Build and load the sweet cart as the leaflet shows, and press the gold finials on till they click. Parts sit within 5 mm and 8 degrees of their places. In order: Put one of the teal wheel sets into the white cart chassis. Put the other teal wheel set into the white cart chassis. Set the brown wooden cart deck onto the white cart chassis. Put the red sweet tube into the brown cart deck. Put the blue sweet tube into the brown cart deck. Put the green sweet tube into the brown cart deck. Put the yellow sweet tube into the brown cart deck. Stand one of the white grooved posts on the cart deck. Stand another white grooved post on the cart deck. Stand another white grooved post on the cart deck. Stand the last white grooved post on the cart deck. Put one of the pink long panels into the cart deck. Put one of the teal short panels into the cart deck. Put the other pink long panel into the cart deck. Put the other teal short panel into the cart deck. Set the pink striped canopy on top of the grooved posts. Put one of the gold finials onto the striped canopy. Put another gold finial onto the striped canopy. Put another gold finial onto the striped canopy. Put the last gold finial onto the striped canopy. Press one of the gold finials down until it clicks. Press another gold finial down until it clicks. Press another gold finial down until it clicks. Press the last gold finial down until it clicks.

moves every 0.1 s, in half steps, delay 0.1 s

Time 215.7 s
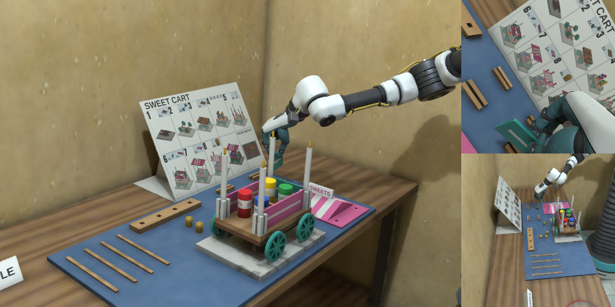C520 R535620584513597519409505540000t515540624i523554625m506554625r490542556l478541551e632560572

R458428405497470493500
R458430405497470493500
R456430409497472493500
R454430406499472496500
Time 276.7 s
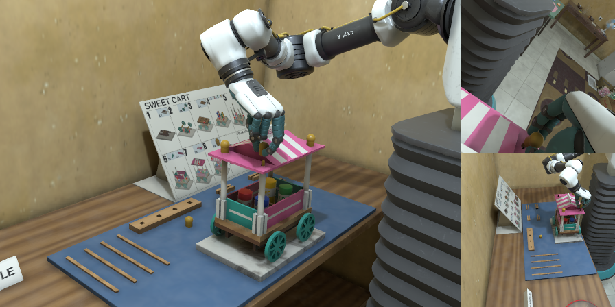C520 R519582485500600500576500435010t515534624i523560626m507558625r490543556l478542551e540548563

hold
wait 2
R503502494
R503506494500500502500
R503512494
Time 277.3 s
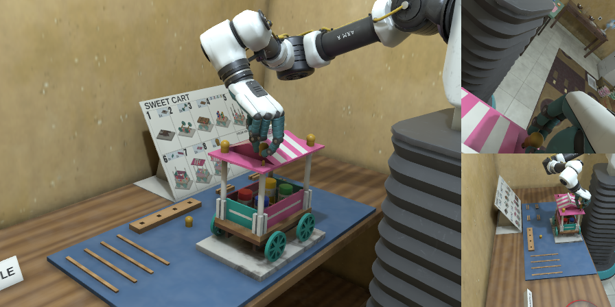C520 R519582485500600500576500435010t515534624i523560626m507558625r490543556l478542551e540549563

R500516498
R502518498
R502516498
hold
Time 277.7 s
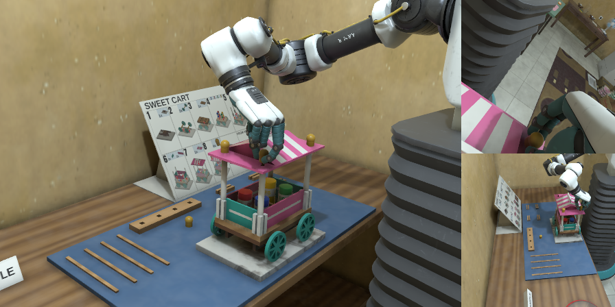C520 R519586485500600500576500435010t515534624i523560626m507558625r490543556l478542551e542551562

hold
R500498498
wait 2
Rt500504499i499496499m500498499
Rt500499500i500499500m500499500
Rt500498500i500502500m500502500
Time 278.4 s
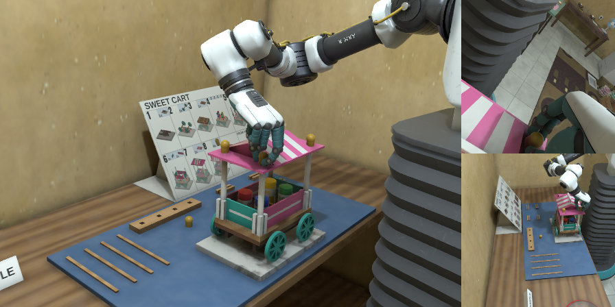C520 R519587485500600500576500435010t515534624i523560626m507558625r490543556l478542551e542552562

Rt500496500i500504500m500505500
Rt500494500i500508500m500509500r500499502l500499501
Rt500495500r500498505l501497503
Rr500499504l500499504
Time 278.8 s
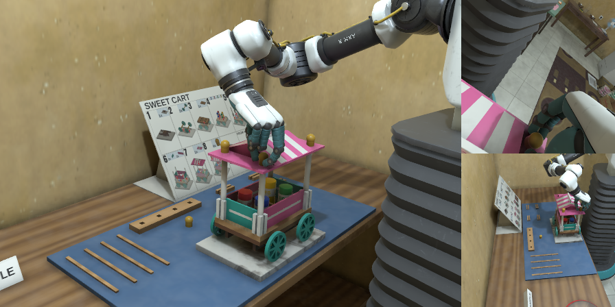C520 R519587485500600500576500435020t515529624i523564626m507563625r490543556l478542551e542552562

Ri500500499r500497504l500499503
R503488496r500498504l501499505
R503470496
R497456493r500500502l501500504
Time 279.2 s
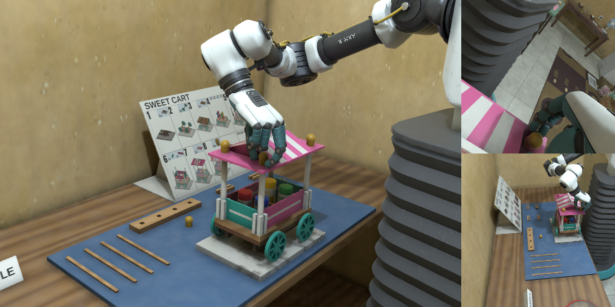C520 R519586485500600500576500435026t515526624i523567625m507568625r490540562l478539556e542552562

R486456489r500500502
R467470480500506500500t500495500i500505500m500505500l500500501
R442490471500512500500r500501501
R424510470500518500500
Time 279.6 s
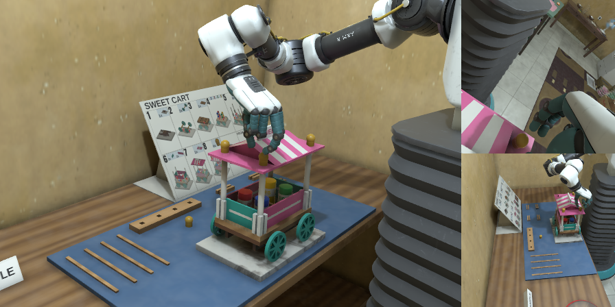C520 R516579483499600500575500434029t515525624i524568625m507569625r490540565l479539560e539552558

R412526480500522500500
R409542498500528500500
R411556520500534500500
R421566542502538502500
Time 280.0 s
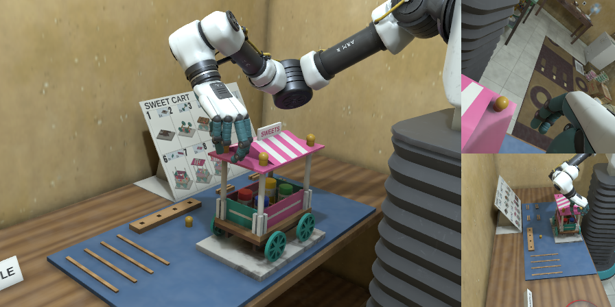C520 R499584479500600500565499424036t515521624i524572625m507573625r490540566l479539560e537562544

R432572561502538502500
R442574571502538502500
R451576580500538502500
R462574585500538502500
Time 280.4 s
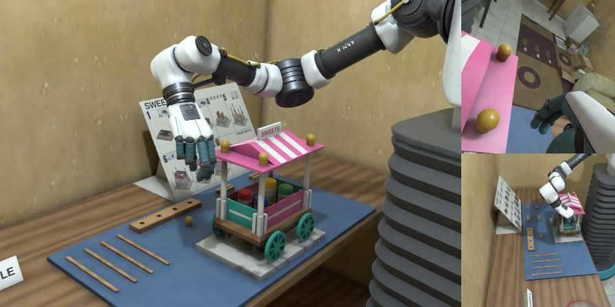C520 R485598489501600500543500410036t515521624i524572625m507573625r490540566l479539560e539561549

R470574588502536502500
R477576589502536502500
R484574589500536502500
R491576592500538502500
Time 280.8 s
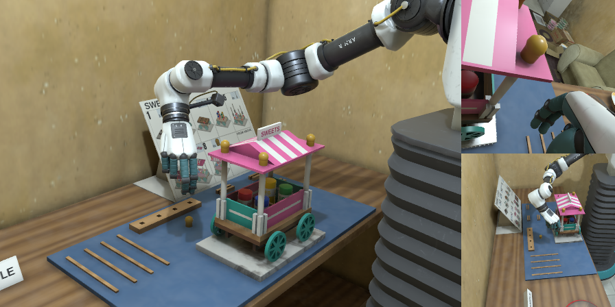C520 R478613506501600500520500402036t515521624i524572625m507573625r490540566l479539560e543556559

R496576591502538502500
R504574580502536500500
R511568561500534500500
R514548537500526502500
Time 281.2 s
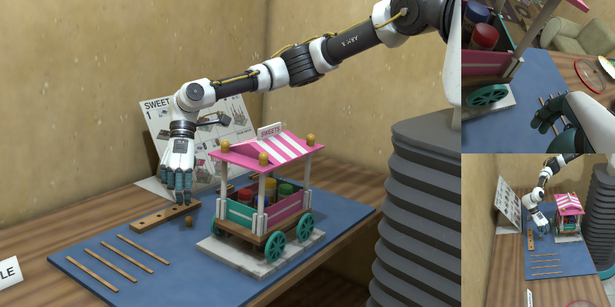C520 R476629524500600500494500400036t515521624i524572625m507573625r490540566l479539560e548553567

R509524516500514502500
hold
hold
hold
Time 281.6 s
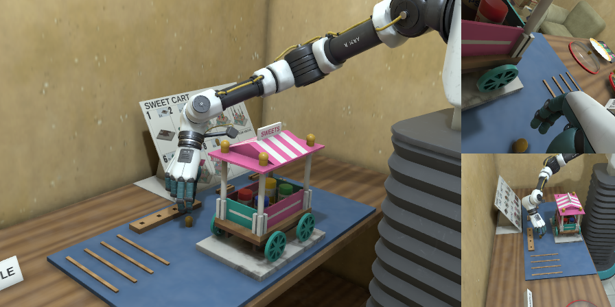C520 R478636530500600500482500402036t515521624i524572625m507573625r490540566l479539560e550554569

hold
hold
R503524496
R503550496t500505500i500497500m500495500
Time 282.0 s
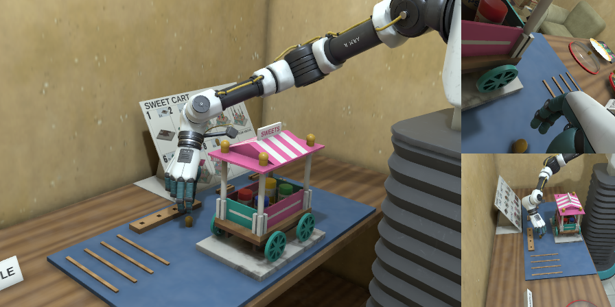C520 R478636529499600500482500402036t515521624i524572625m507573625r490540566l479539560e550554569

R503558494
R501544496i500497500
R500524498502500500500i500500501
Rt501506499i500497500m499497499r500500499l500500499
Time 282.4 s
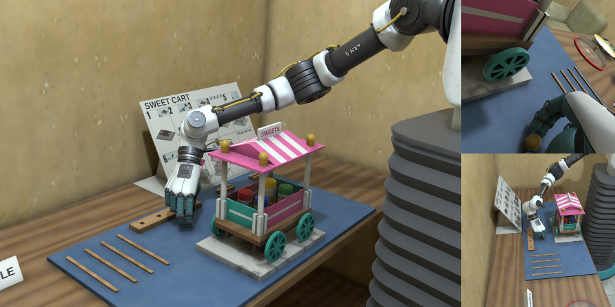C520 R478647529500600499482499402027t515526624i523569625m507568625r490540566l479539560e551563562

Rt500501500i500499500m499498500r500500501l501500500
Rt501506499i500497499m500496499r500500499l500500498
Rt501510498i499495499m500494499r500500497l500500497
Rt500501501i500496501m500497501r500500501l500500501
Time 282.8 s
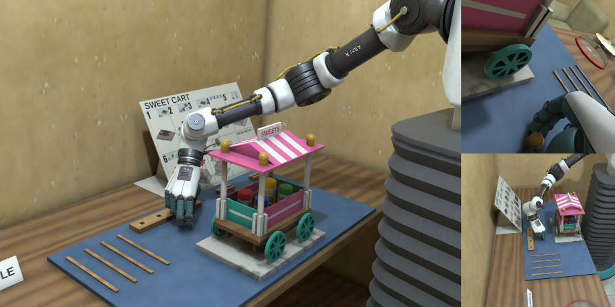C520 R478647529500600500482500402020t516531623i523566625m506564624r490540565l479539558e551564560

Rt499500501i500492501m500497501r500500502
Rt499494501i501502500m500496500
Rt500503499i500498499m500497499
Rt501511497i499496498m500495498r500500497l500500498
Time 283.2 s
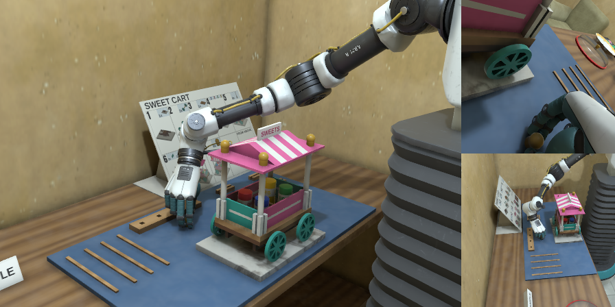C520 R478647529500600500482500402015t515530624i524563625m506559625r490540566l479539560e551564561

Rt501517496i499491498m500494498
Rt501512497i499494498m500495498r500500497l501500497
Rt501510497i499494498r500500497l501501497
Rm499495497
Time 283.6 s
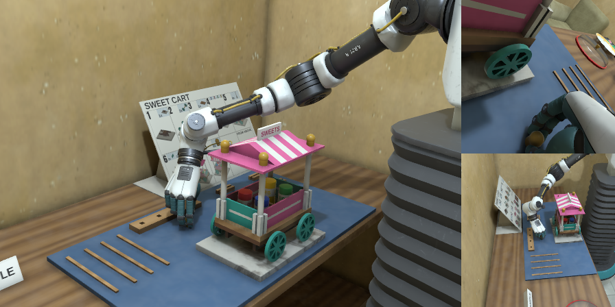C520 R478647529500600500482500402010t515535624i524561625m506558625r490540563l479539557e551564561

Rr500500497l500500498
Rm500495498r500500497l500500498
hold
Rt500510497r500501497l500501498
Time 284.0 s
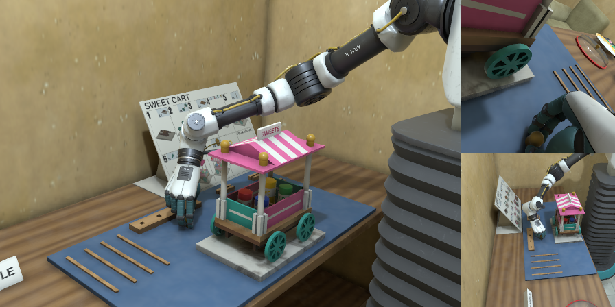C520 R478647529500600500482500402009t516535624i524561625m506558624r491540559l479540554e551564561

hold
R504494499
Rr499501499l500501499
hold
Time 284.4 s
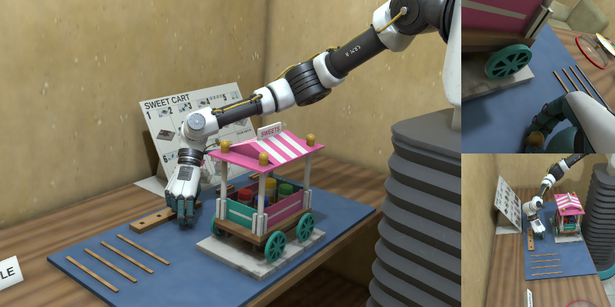C520 R478647529500600500482500402010t515535624i523561625m506558624r491541557l479541552e551564561

hold
R502480498t501511496i499493498r500501499l500501499
R501462496500504500500
R493448484500516500500
R483444470500530500500r500501500
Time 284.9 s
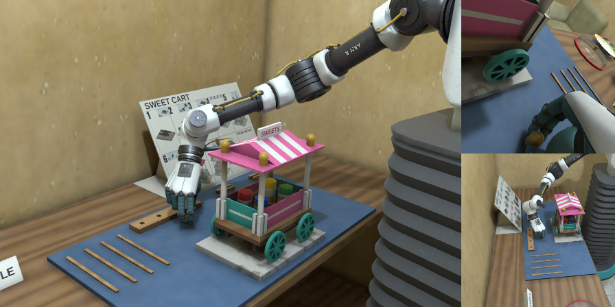C520 R478644529500600500482500402009t515535623i524561625m506558624r490542556l478542551e551561564

R474438455500538500500
R468432443500542500500
R465426437500544500500
R465420435500544500500
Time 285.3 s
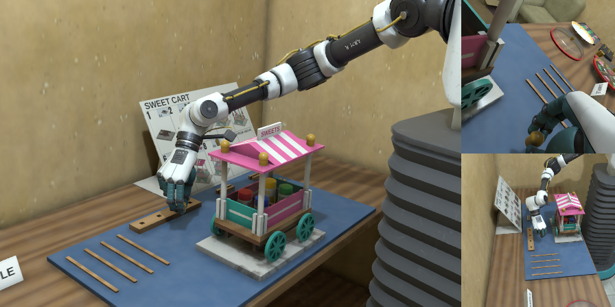C520 R473633521500600500460500408009t515535623i524561625m506558624r490543556l478542551e551556569

R467414437500544500500
R468410439498544500500
R470404442500546500500
R474402444500544500500
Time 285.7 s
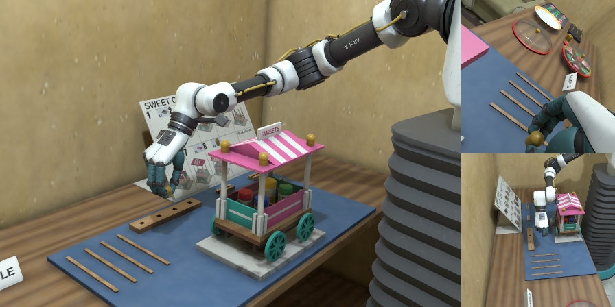C520 R466617509500600500435500424009t515535623i524561625m506558624r490543556l478542551e550556567

R477398449500544500500
R482396456500544500500
R486394463500544500500
R489398470500544500500
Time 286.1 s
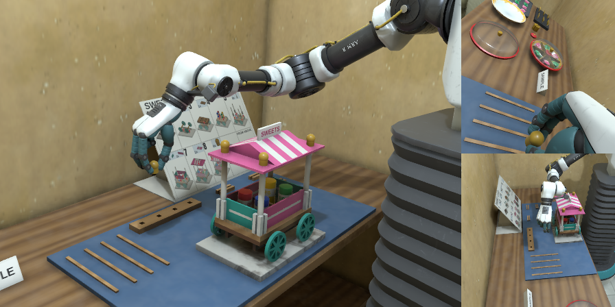C520 R461597500500600500415500447009t515535623i524561625m506558624r490543556l478542551e546560560

R492412478500544500500
R493428484500542500500
R498458491502526500500
hold
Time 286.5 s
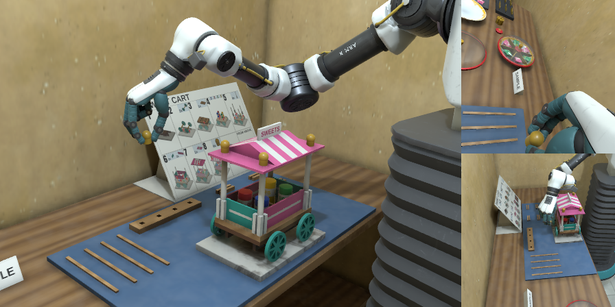C520 R459580495500600499403500474009t515535623i524561625m506558624r490543556l478542551e541565547

hold
hold
hold
hold
